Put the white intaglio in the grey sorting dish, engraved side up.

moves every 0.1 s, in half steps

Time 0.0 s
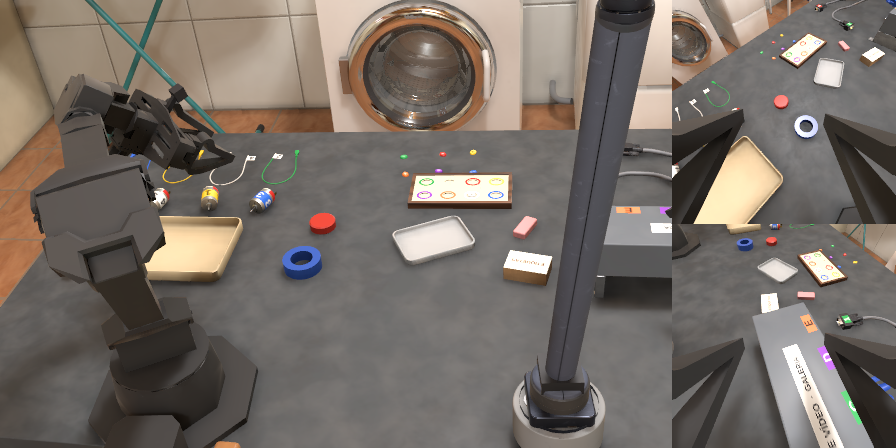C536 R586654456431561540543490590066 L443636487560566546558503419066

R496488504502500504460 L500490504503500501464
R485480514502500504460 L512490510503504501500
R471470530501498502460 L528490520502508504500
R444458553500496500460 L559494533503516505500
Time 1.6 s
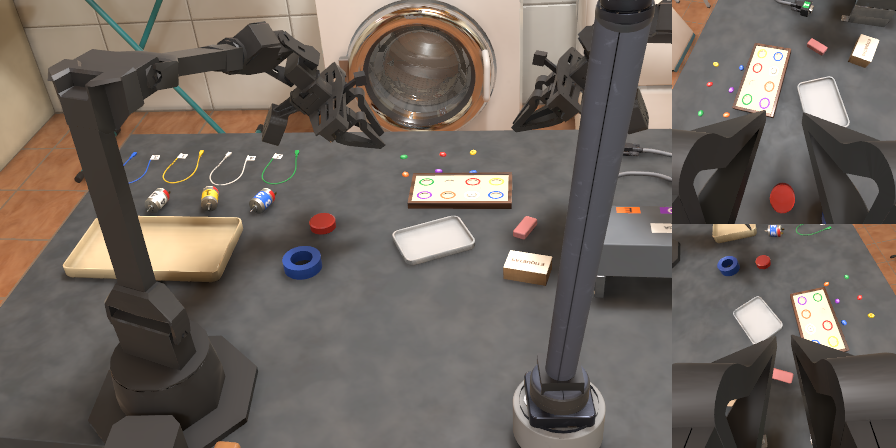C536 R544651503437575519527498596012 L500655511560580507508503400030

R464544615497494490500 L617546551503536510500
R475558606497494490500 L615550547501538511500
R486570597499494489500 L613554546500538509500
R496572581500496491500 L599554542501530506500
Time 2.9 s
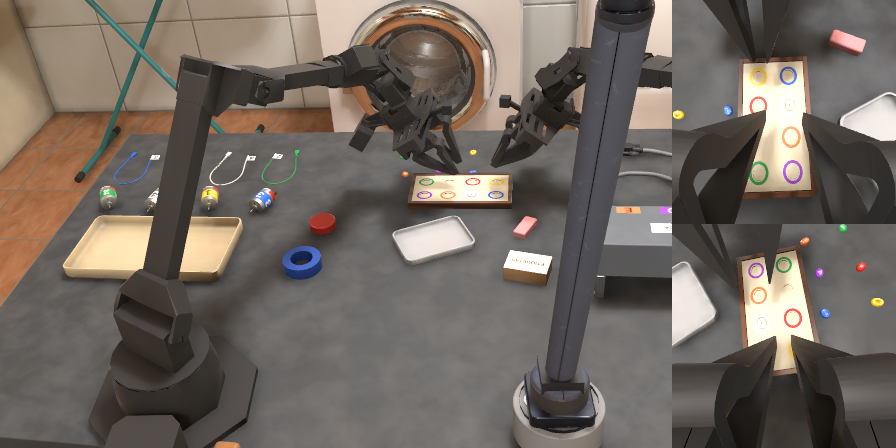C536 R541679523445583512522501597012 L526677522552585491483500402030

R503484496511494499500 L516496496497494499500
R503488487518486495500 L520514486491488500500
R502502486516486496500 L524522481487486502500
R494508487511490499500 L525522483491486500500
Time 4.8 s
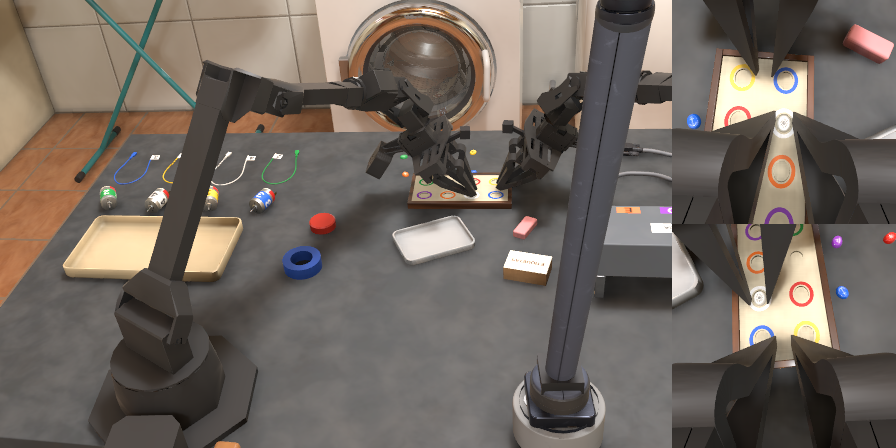C536 R542689521448585512516496599012 L532688519552585490491493401014

L505500497501502497500
L504502496
hold
hold
L498500501501500502496
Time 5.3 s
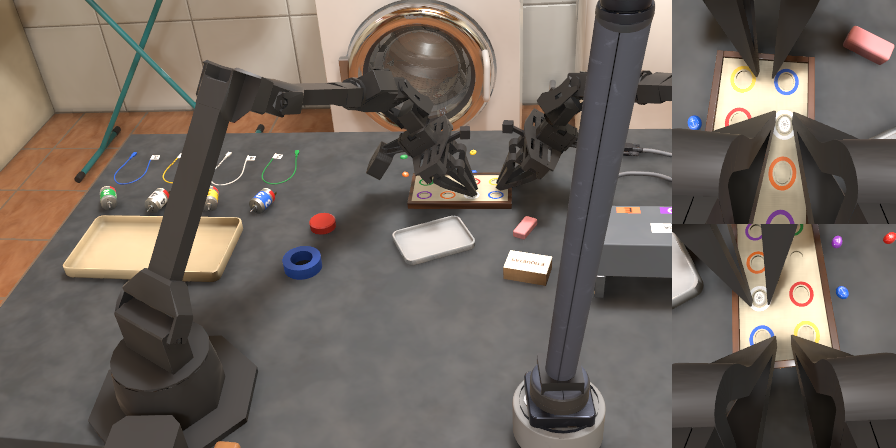C536 R542689521448585512516496599012 L532688519553584490491494401014

L495498507499498503500
hold
L493498508
hold
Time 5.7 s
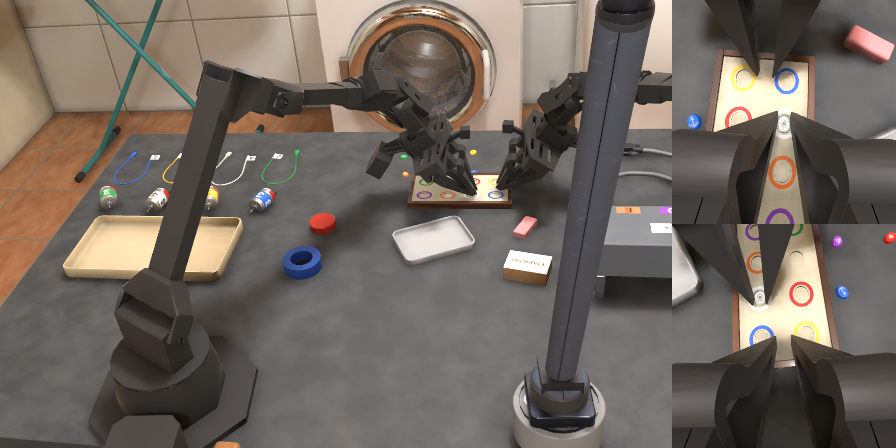C536 R542689521448585512516496599012 L532688519552585489491493401010

hold
hold
L496498509
hold
hold
L491502509
L487506509
L487508509503498501500
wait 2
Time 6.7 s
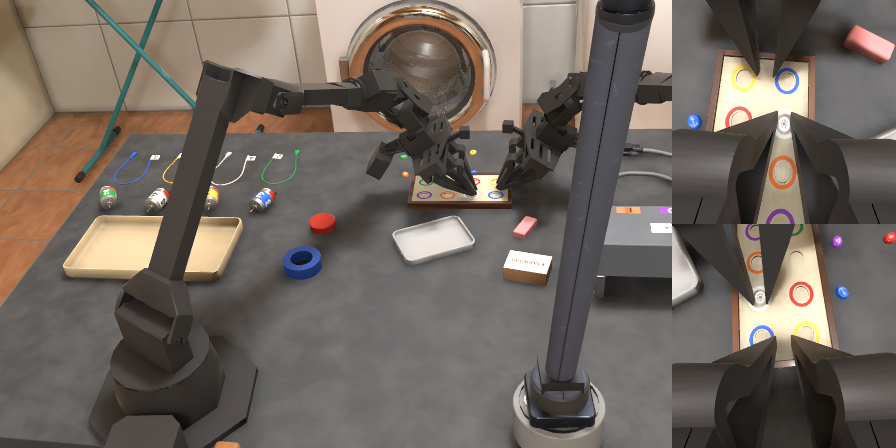C536 R542689521448585512516496599012 L532688520553584490492493401010

L485514496507502505500
L483524484513506507500
L478542478514508511500
L472558471511508513500
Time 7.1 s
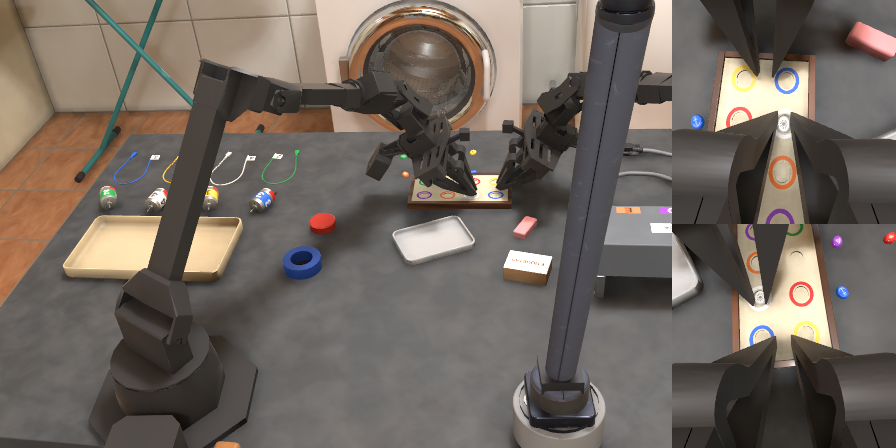C536 R542689521448584512516496599012 L532688519553585495491499400010

L472560471
L472560471496506515500
L476558479485504514500
L478554487475500513500
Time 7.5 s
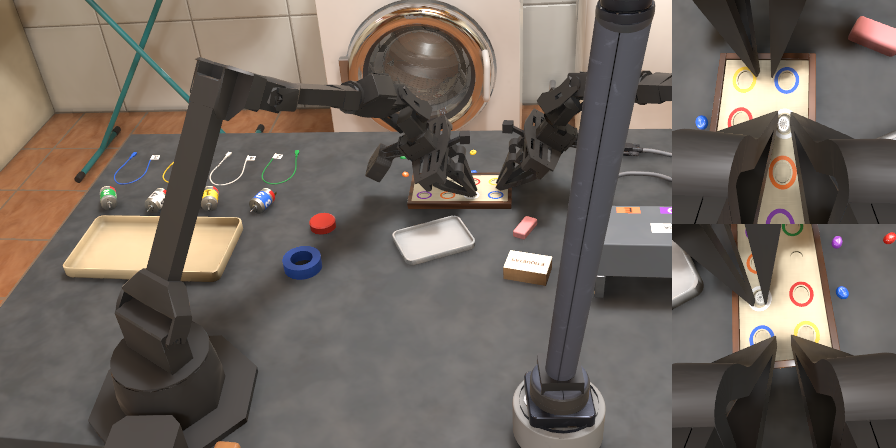C536 R542689521448584512516496599012 L532688519553585499491504400010

L483542493470500511500
L487526497466498508500
L491518500470498506500
L492512502473498505500
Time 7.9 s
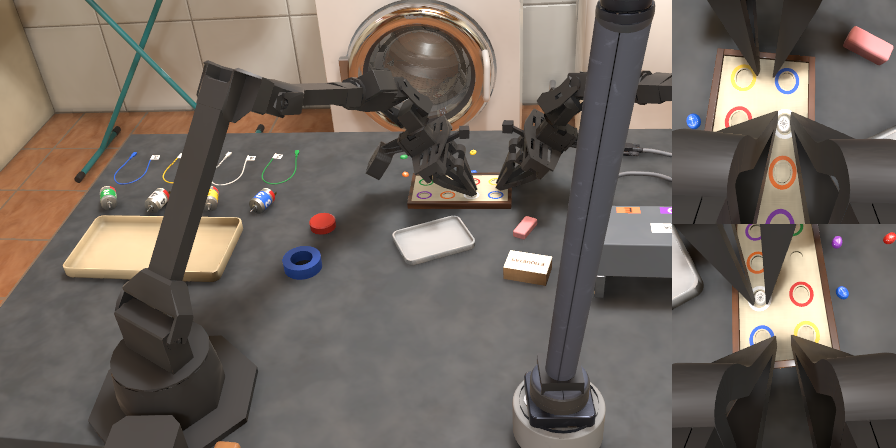C536 R542689521448584512516496599012 L532688519552584487492490401011

L492510502
hold
L492512502496500504500
L493512504
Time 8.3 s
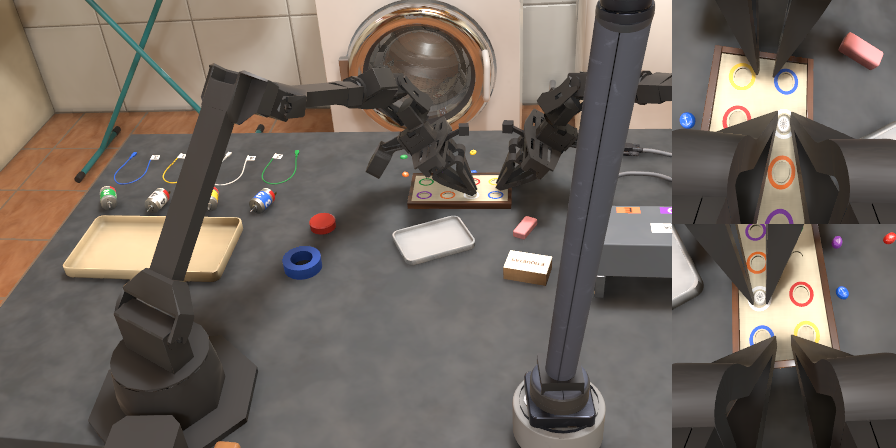C536 R542689521448584512516496599012 L532688519552583481492483402010

hold
hold
L493512504500500504497
L491512504
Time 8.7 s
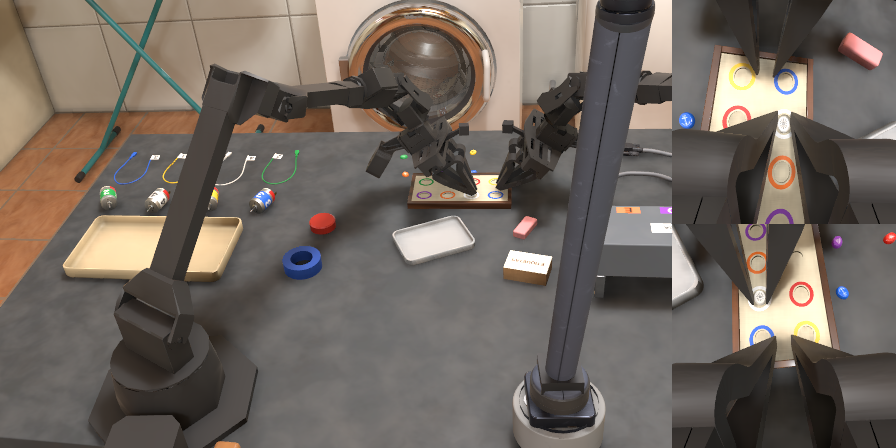C536 R542689521448584512516496599012 L532688519552583481492482402010

hold
L491514504
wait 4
L496504493500502504500
L502496481502504504500
L503494474
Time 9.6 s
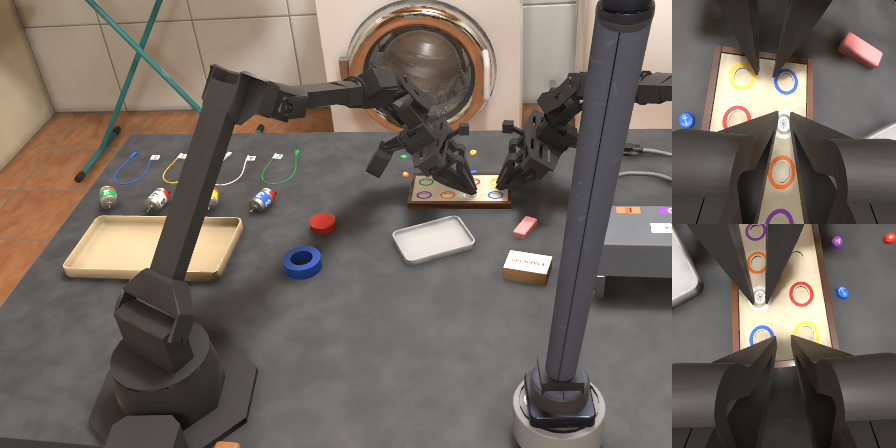C536 R542689521448584512516496599012 L532688519552583481492482402010

L504494471499506503500
hold
L505496475
hold
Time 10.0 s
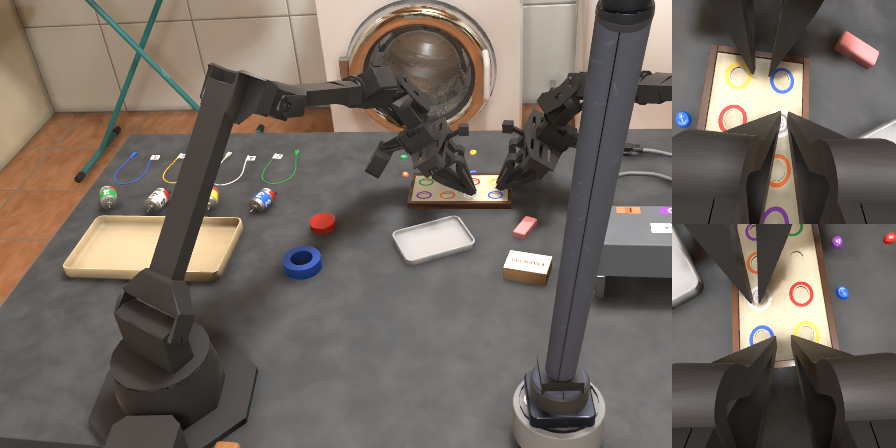C536 R542689521448584512516496599012 L531687518552584481492483402005

R493466508504500504500 L506472508504500496500
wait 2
R493466508
hold
L508474507504500496509
R497490499501500502500 L507470505513500496500
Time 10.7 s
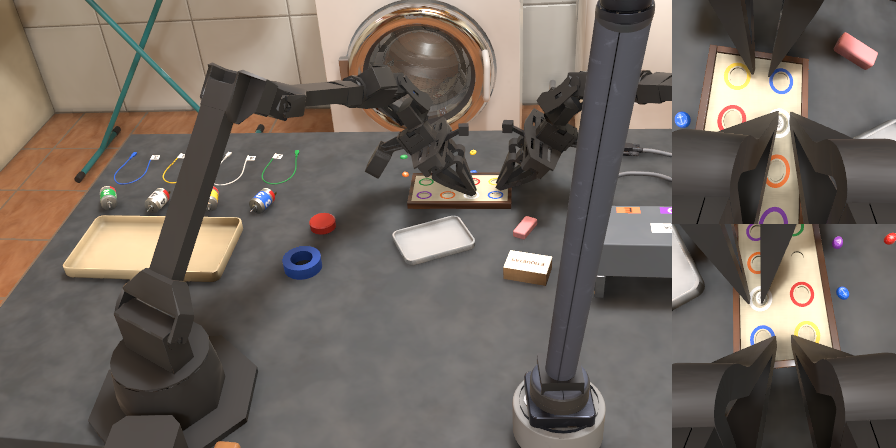C536 R542689521448585512516496599012 L531687518552583480492482402013

R503522487496498497500 L508466503527502495500
R507546479492496493500 L508458503530502494500
R514566470489496487500 L512446505
R515572468 L504436513516500492500
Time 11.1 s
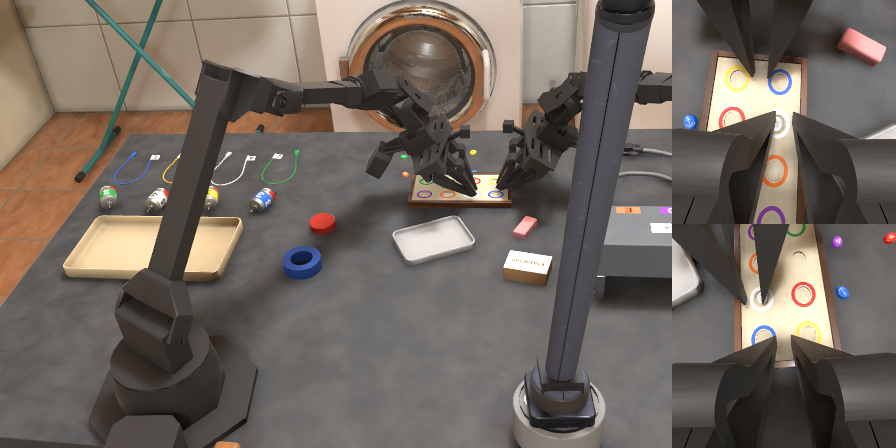C536 R542689521447584511516497599012 L532687518552585488491492401014

R515574468488496486500 L495430521
L489434523
L488442520
L496464515506498495500
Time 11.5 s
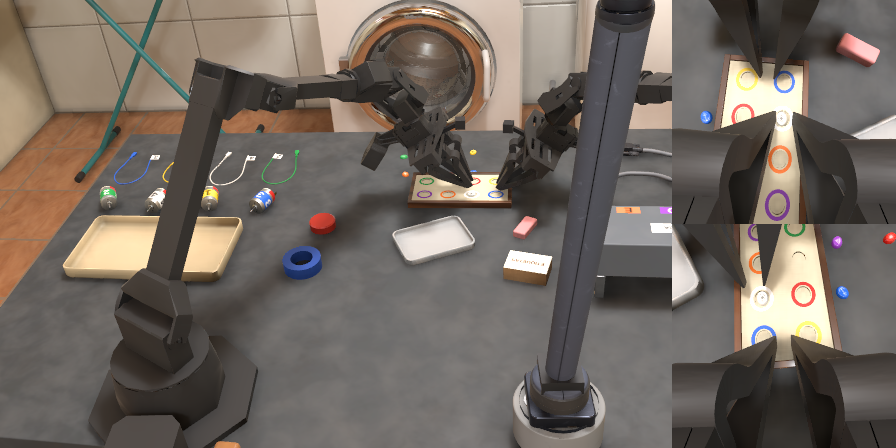C536 R542689521447584512516497599012 L530683520552585490491493401014

L513486507504500496500
L519496502504502496500
L520502499
L520498499
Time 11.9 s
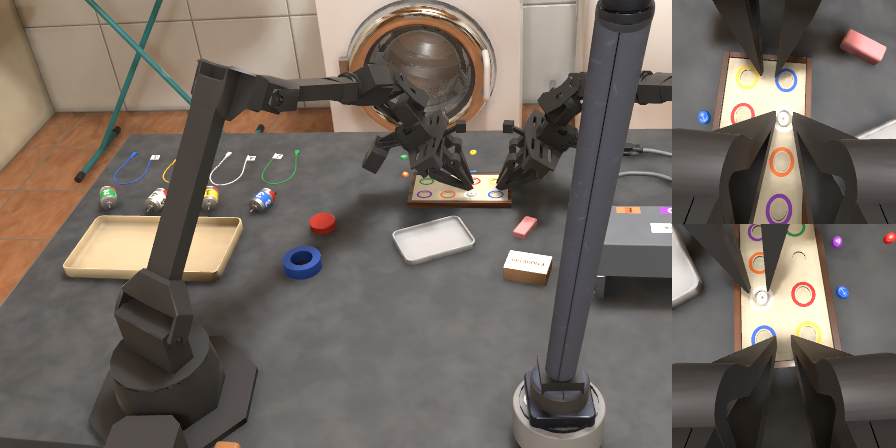C536 R542689521447584512516497599012 L531686520553585490491493401014

hold
hold
hold
L511486504504502498500
L510492502502502499500
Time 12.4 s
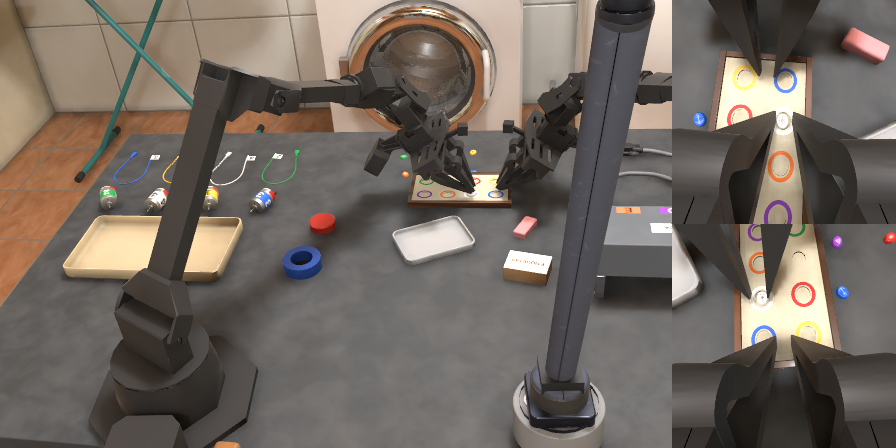C536 R542689521447584512516497599012 L531687520552585490491493401014

L512496501
L513496500
L513496500
L511500499502502499500
hold
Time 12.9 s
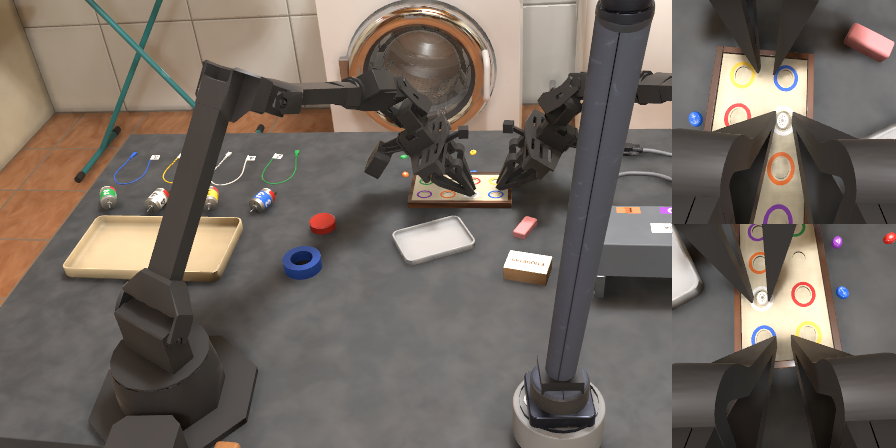C536 R542689521447584512516497599012 L531688520552585489491493401013

hold
L512492501504502498500
L514484502
L515484504
hold
L511494499
